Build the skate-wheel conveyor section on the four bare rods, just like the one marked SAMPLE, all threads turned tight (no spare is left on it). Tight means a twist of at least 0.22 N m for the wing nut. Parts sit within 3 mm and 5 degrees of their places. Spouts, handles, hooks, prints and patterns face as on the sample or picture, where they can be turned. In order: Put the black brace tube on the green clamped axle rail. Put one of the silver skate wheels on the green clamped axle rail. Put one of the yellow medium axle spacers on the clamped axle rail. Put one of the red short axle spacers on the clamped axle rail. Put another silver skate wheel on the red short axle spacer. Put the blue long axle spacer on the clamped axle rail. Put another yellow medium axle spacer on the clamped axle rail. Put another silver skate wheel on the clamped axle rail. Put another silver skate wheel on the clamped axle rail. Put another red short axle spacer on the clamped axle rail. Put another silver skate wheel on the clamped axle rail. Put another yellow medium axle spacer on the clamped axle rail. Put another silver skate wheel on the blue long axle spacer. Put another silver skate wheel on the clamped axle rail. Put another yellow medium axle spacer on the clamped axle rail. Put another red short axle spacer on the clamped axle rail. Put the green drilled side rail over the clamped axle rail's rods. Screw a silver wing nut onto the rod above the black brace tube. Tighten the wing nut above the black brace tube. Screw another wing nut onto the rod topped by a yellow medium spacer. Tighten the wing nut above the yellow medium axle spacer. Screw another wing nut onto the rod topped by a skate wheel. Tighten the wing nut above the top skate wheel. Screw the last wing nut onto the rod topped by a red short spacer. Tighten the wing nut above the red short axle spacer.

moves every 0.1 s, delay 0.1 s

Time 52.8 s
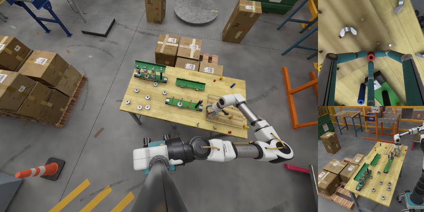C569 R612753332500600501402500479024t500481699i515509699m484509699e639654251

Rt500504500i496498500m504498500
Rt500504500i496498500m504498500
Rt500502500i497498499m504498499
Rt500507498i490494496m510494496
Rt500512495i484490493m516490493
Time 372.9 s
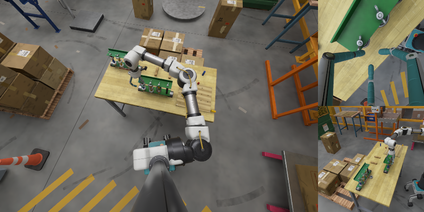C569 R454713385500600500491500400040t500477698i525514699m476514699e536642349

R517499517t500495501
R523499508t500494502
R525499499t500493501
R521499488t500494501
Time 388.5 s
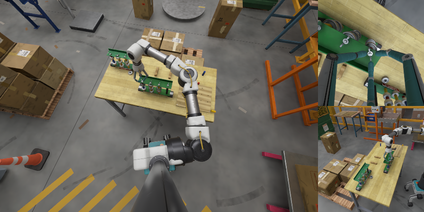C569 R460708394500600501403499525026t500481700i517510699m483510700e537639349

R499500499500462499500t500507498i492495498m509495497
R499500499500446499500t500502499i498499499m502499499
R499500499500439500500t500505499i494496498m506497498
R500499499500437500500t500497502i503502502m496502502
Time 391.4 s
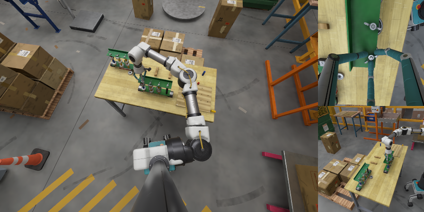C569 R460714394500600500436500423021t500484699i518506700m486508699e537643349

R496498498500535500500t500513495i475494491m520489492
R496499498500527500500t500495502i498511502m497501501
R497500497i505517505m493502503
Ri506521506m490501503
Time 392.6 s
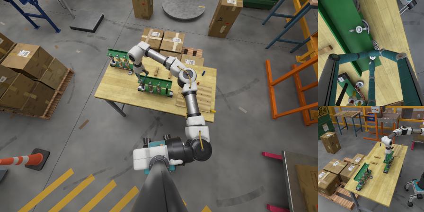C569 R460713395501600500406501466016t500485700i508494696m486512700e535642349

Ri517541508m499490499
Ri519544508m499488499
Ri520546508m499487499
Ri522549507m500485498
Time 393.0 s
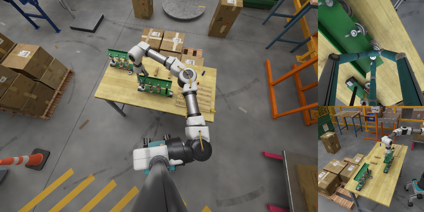C569 R459713394500600500402500482018t500485700i508492696m487515701e535642349

R491502494500499500500t500499500i525552507m498485498
R494502496500487500500t500496500i529557505m495486497
R498501498500475500500i531560505m494485497
R499498498500476500500i531561504m493484497
R497494497500484500500i532557505
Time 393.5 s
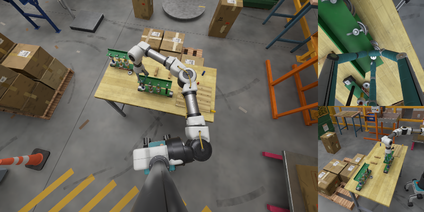C569 R460713395500600500404500472020t500482700i509496696m487515700e535642349

R494487494i530557504m494482498
R492481493i529556503m494480498
R492480492m494479497
Ri526554501m495478497
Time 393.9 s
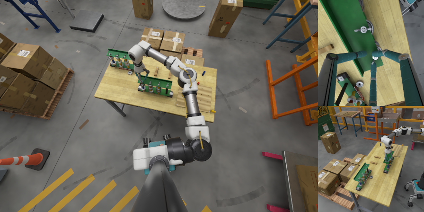C569 R461712395501600500409501458024t500481700i513502699m484517700e536641348

Ri520551500m500482497
Ri493485500m503508502
Ri482461500m504513502
Ri481463499m504512502
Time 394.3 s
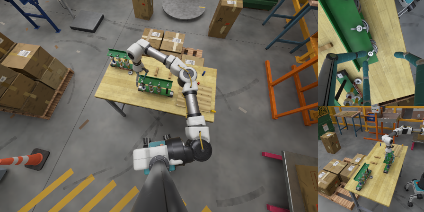C569 R460708394501600500409500459054t500481700i536549701m479497698e537639349

Ri489480498
Ri495492499
R500499499i498497499m500501500
R500499499
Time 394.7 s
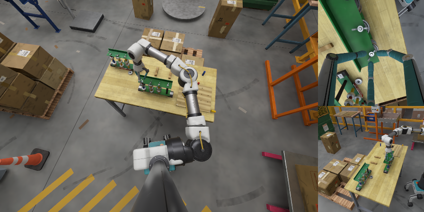C569 R461708395500600500409500459027t500481700i517511700m483509700e538639349

hold
R500499499
R500499499
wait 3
R499494498t500495500i505502500m496502500
R499487497t500489500i510505500m491505500
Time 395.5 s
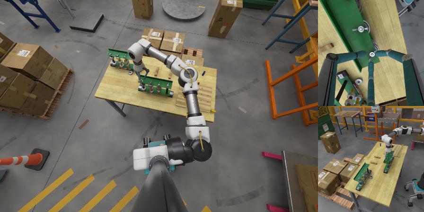C569 R461708395500600500409500459026t500481700i516510699m483510700e538639349

R498477494t500485500i514507500m487508500
R497469489t500483500i515509500m485509500
R494464477t500483500i515509500m485509500
R492462467t500483500i515509500m485509500
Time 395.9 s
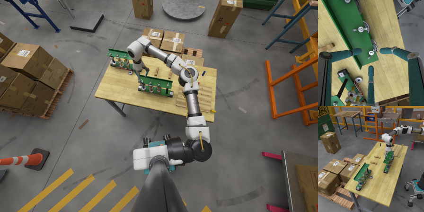C569 R461703394500600500409500459058t500464700i531517700m470518700e538637349

R490466461t500485500i514508500m486508500
R491471461i509505500
R492479468500500500500
R494485476
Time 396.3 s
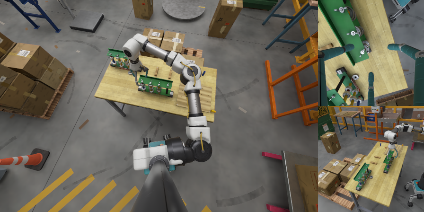C569 R459693384500600500409500459098t500445700i548528700m453528700e539631348

R496491485
hold
hold
hold
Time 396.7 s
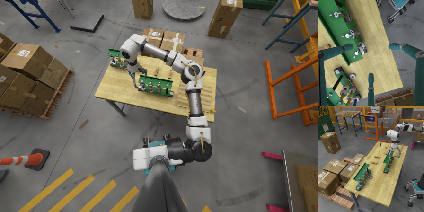C569 R457689378500600500409500459100t500444700i549528700m452528700e540629347

hold
hold
hold
R498499498
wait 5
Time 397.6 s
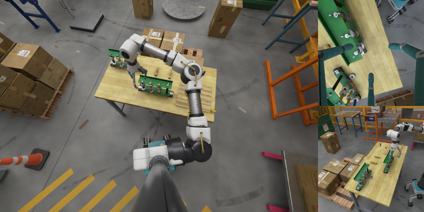C569 R457689378500600500409500459100t500444700i549528700m452528700e540629347

hold
hold
hold
hold
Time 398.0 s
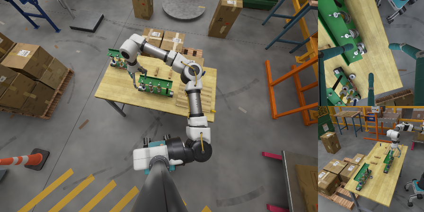C569 R457689378500600500409500459100t500444700i549528700m452528700e540629347

hold
hold
hold
hold
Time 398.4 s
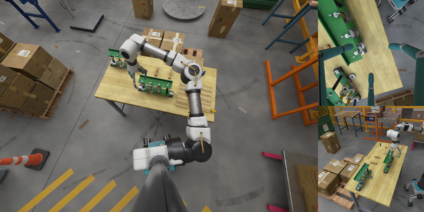C569 R457689378500600500409500459100t500444700i549528700m452528700e540629347

done
